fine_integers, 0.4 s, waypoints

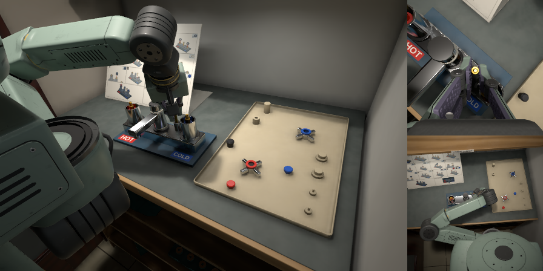R 537 111 112, 36 36 -86, 76 -65 5, 10. Base. Camera 190 -288 403, 61 53 -59, 61 -79 -9
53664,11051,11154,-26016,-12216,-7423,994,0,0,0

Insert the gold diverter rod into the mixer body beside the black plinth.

53584,10968,10791,-26016,-12221,-7428,2494,-1,0,0
